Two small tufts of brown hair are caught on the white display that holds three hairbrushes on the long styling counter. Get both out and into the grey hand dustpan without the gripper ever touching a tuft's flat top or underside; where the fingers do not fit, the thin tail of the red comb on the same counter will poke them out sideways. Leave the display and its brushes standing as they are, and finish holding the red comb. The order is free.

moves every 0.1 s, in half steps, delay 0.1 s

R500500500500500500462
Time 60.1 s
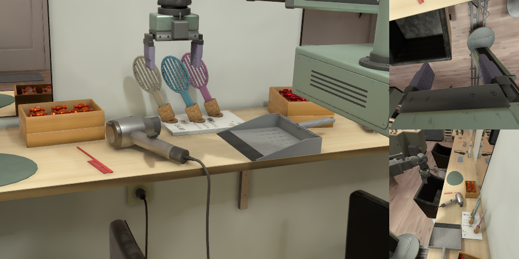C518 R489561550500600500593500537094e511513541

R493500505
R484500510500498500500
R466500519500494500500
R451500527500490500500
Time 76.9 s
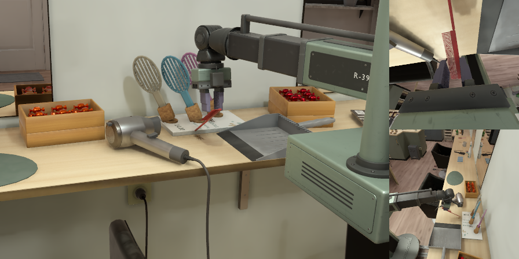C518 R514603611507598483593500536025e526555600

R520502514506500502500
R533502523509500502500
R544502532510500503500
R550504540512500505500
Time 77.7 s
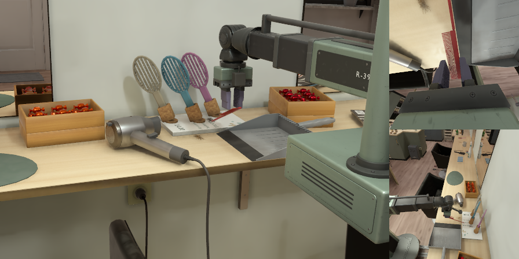C518 R529604624502600494593501536025e541556606

R486500567498500499500
R477500564496500499500
R477500559494500498500
R479500553494500498500
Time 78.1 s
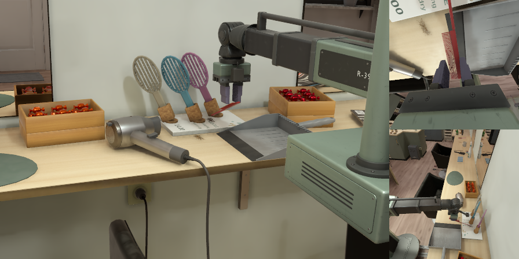C518 R528604638502600494593500536025e539555620

R481500547493500496500
R485498537488500495500
R491496524487500494500
R499496504490500497500
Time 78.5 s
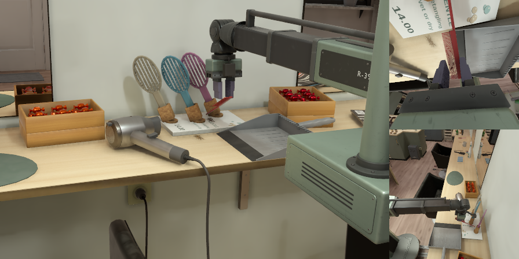C518 R523604649505599487593500536025e533556633

R504498485
R508500475500500500500
R510500472
R514500467
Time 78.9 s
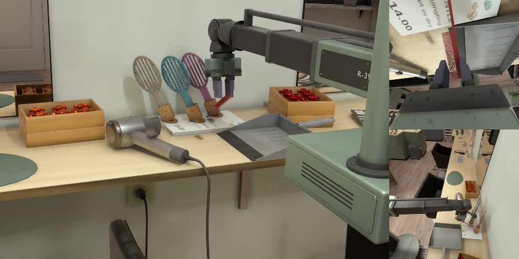C518 R524603647507598483593500536025e533556634

R515500460
R517500454
R518500450
R521500447
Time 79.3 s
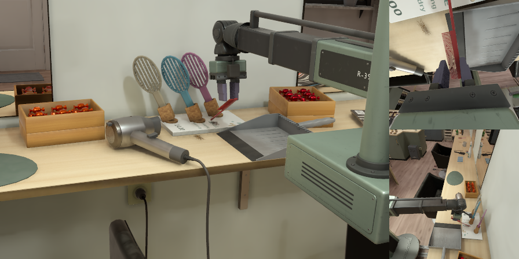C518 R527604640507598483593500536025e536556625

R522500445
R521500447
R520500449
R515500458
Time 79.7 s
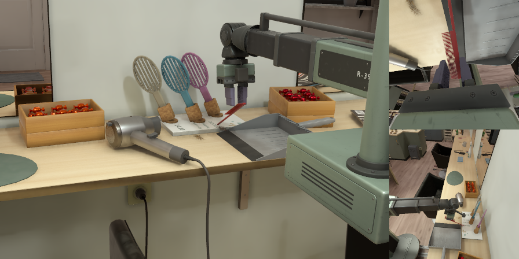C518 R532604627506598483593500536025e541556613

R512500471
R506500484
hold
R500500500
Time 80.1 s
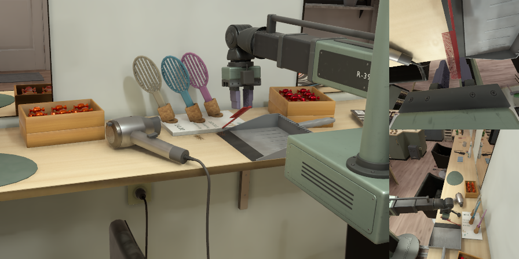C518 R535604620507598483593500536025e544556607

hold
hold
hold
R495502493506500502500
R489504485512502505500
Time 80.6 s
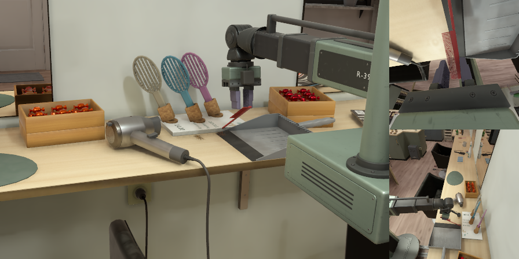C518 R535604620506598483593500536025e544556607

R476504475519502505500
R466504469525504508500
R454502464529504512500
R447498464531504513500
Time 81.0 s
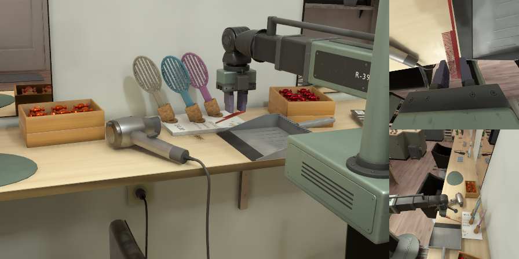C518 R528604614501600499594499534025e542556596

R441494464529506512500
R439492467528506510500
R438492471526504509500
R442492475522504508500
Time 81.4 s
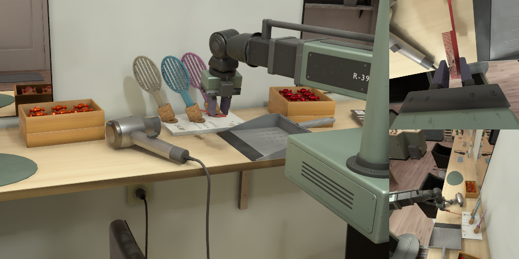C518 R517603607495598519595499530025e536555579

R454492483518504507500
R469492490512502505500
R484496494
hold
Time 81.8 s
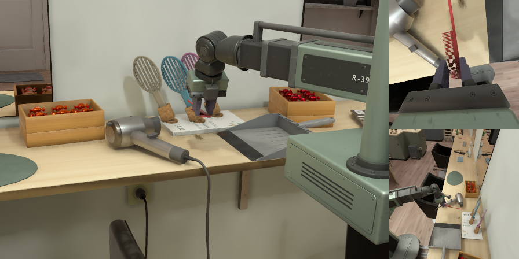C518 R507602603491594533596500528025e530556570

hold
hold
R500502500
R500514500e500514500
R500530500e500530500
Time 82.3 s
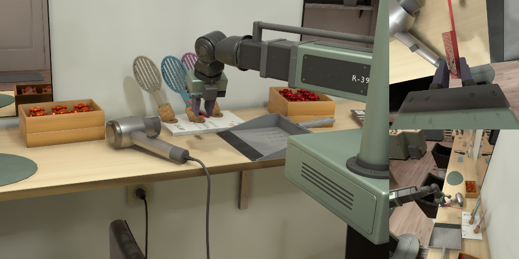C518 R506602603490594533596500528025e529556570

R500544500e500540500
R500554500e500544503
R500554500e499544504
R500556500e500542503
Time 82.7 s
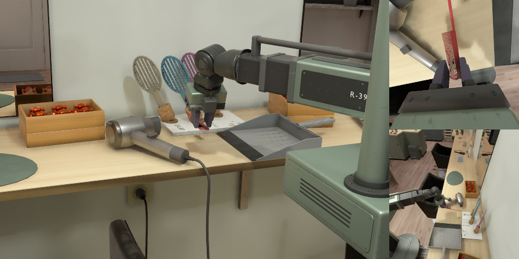C518 R506611602491594532596500528025e529564570

R500554500e500542500
R500554500e500542500
R500554500e500542500
R500552500e501542498
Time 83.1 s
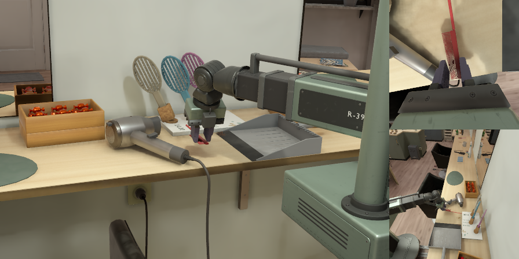C518 R506621602491595531596500528025e529574571

R500542500e501542496
R500526500e501528496
hold
hold
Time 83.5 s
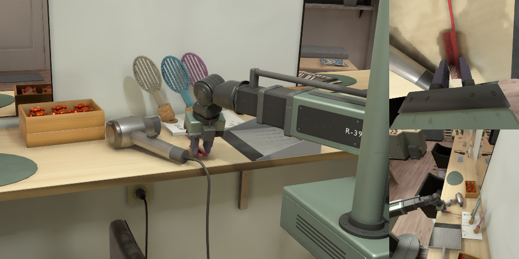C518 R506629603490594533596500528025e529583570

hold
hold
R500500503500508500500
R501500506500516500500
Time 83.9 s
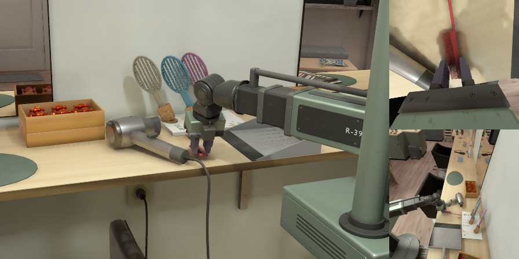C518 R506628603491594533596500527025e529582570

R501500508500522500500
R501500511500526500500
R500500513500526500500
R503500513500522500500
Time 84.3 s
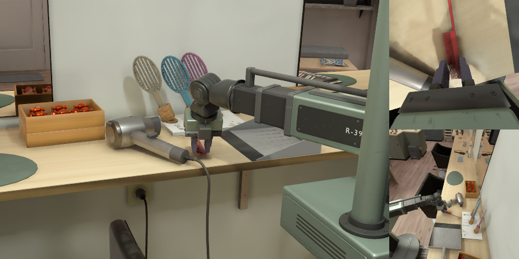C518 R507628605497594534600500510025e527582571

R510500513500516500500
R517500511500510500500
R519500505500506500500
R519500503500506500500
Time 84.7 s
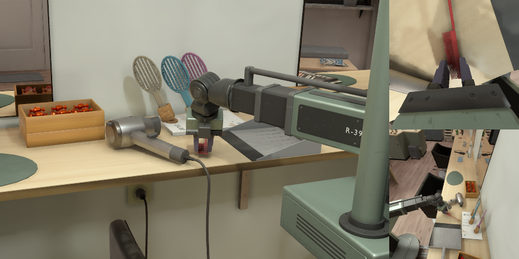C518 R509628607500594534600500499025e527582574

R519500505500506500500
R518500507501506498500
R518500507501506498500
R516500508501506498500
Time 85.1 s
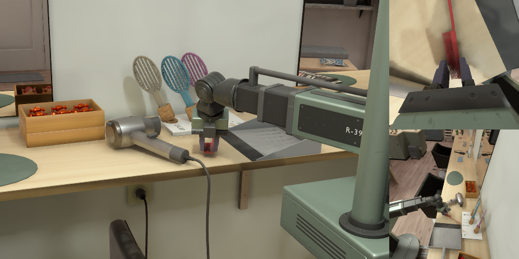C518 R513628608502594534600500494025e530582574

R517500511503506500500
R517500511502508501500
R518498513502508501500
R517498514501506498500
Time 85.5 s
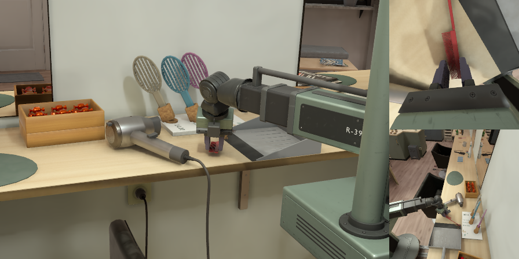C518 R517628611504594535599500489025e532583576

R518498513501506498500
R518500513503506500500
R523500514500506500500
R527500515
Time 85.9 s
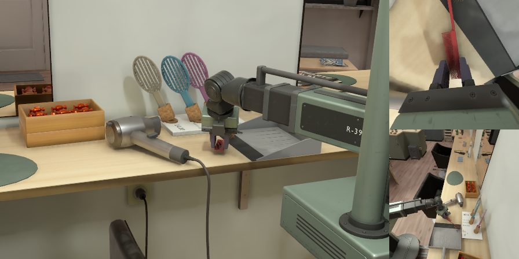C518 R520628613505593536599500485025e535583578

R533500514
R535500514
R538500514
R541500513
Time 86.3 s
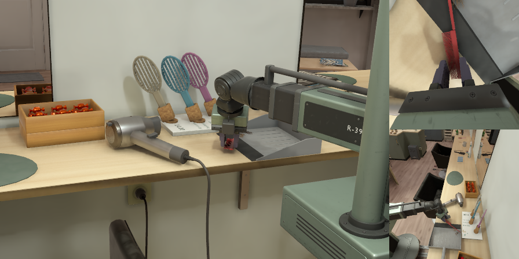C518 R528628617506594535599500483025e540582580

R543500505
R542500496
R538500492
R529500493
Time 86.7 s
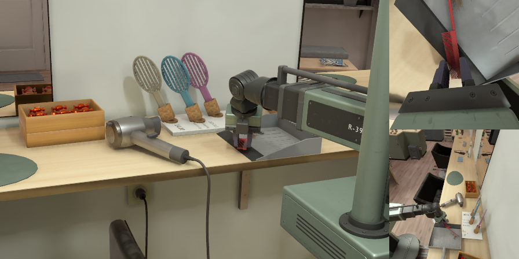C518 R538628617506594535599500483025e548582581

R504500495
R480498496504502498500
R462494492508500499500
R455494486511500499500
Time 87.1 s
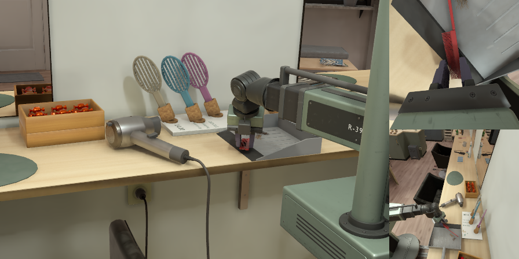C518 R537628616507593537598500483025e549582579

R459494487508500499500
R469496490506500499500
R485496496
R496500499
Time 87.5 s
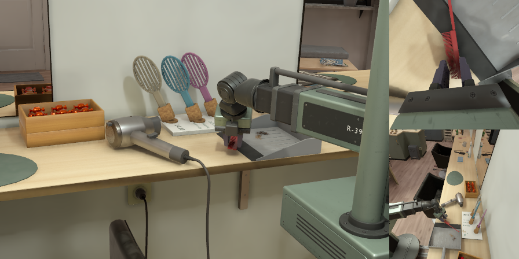C518 R529626614508590542598500483025e542582575

hold
R500500500
R500498500
R500490500e501490498
R500474500e501476498
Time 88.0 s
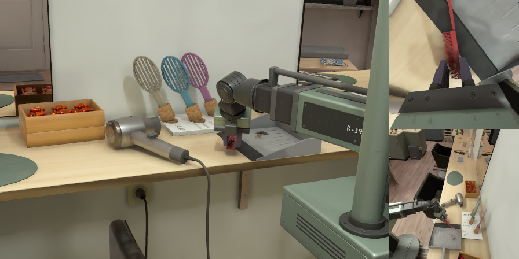C518 R529626614507590542598500483025e542582574

R500458500e500462497
R500448500e501456496
R500444500e499456494
R500444500e501456496
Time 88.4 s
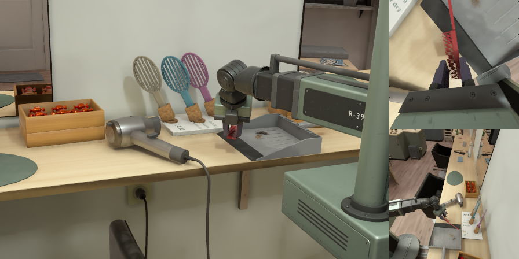C518 R529619614507590543598500483025e542575574

R500452500e500458500
R500466500e502464504
R500484500
hold
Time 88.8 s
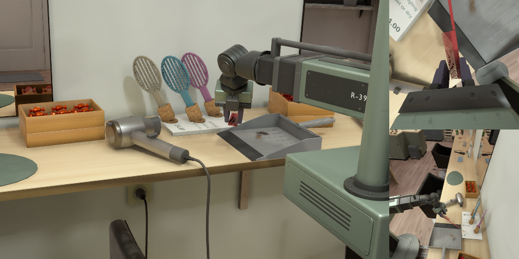C518 R529609614507590543598500483025e542565574

hold
hold
hold
hold
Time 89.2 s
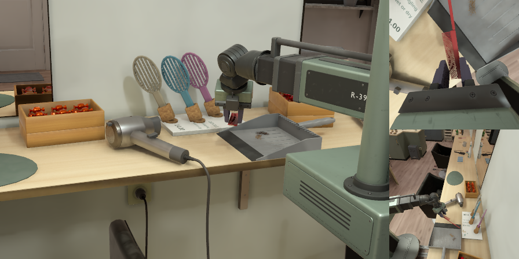C518 R529609614507590542598500483025e542565574

hold
hold
hold
hold
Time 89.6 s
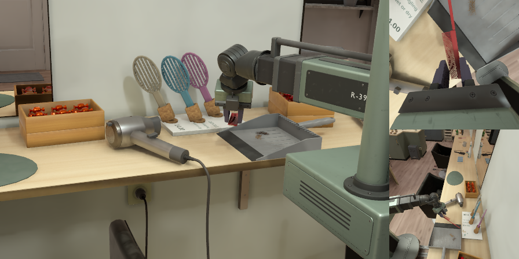C518 R529609614507590542598500483025e542565574

done
